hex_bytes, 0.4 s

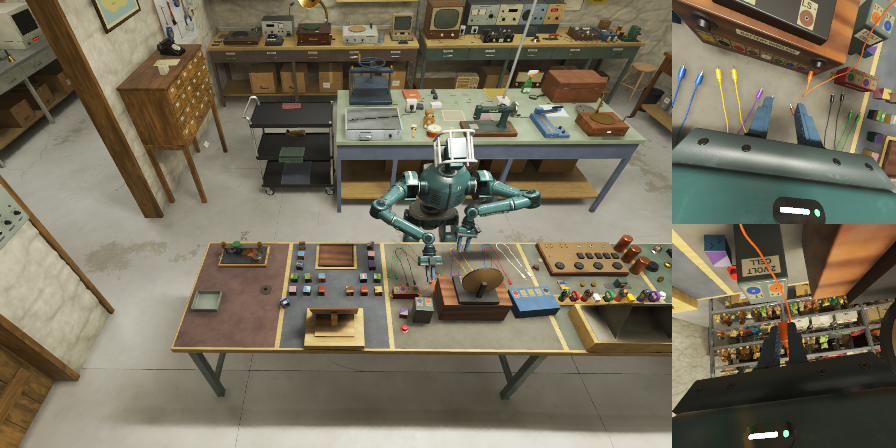R 453 1467 1065, 3 65 -76, 100 4 7, 11. L 663 1470 1273, -14 87 -47, -99 -15 1, 31. Base. Camera 2500, -1 71 71, 100 2 0

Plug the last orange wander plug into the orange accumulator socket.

8507DEABC8407278E7FFF82E6DD6CD7A875D7BCB6C800800800
